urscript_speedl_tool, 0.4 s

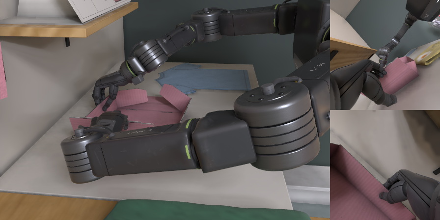R -176 383 1000, -24 97 4, -96 -25 15, 0, tips 13 35 104, 17 46 105, 3 46 105, -10 47 101, -24 50 91. L -94 352 720, 6 74 67, -7 67 -74, 55, tips 12 -5 104, 18 -73 106, 4 -74 106, -10 -74 102, -23 -76 91. Base. Camera 429, 0 37 93, 100 1 0

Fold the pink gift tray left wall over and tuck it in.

speedl(in_tool([-0.001, -0.007, 0.000, -0.31, -0.01, 0.02]), a=5) # right
rq_move(255) # right
set_thumb([0.000, 0.000, 0.000]) # right
set_index([0.000, 0.000, 0.000]) # right
set_middle([0.000, 0.000, 0.000]) # right
set_ring([0.000, 0.000, 0.000]) # right
set_little([0.000, 0.000, 0.000]) # right
speedl(in_tool([0.000, 0.000, 0.000, 0.00, 0.00, 0.00]), a=5) # left
rq_move(79) # left
set_thumb([0.000, 0.000, 0.000]) # left
set_index([0.000, 0.000, 0.000]) # left
set_middle([0.000, 0.000, 0.000]) # left
set_ring([0.000, 0.000, 0.000]) # left
set_little([0.000, 0.000, 0.000]) # left
set_base([0.000, 0.000, 0.000])
